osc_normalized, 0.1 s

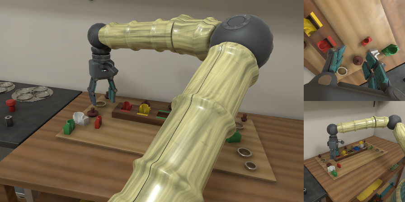R 740 -16 106, 1 0 -100, -62 78 -1, 60. Base. Camera 15 -314 461, 90 13 -42, 18 -98 7

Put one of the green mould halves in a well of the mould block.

[-0.074, 0.068, 0.001, 0.001, 0.002, 0.184, -0.08, 0.000, 0.000, 0.000]
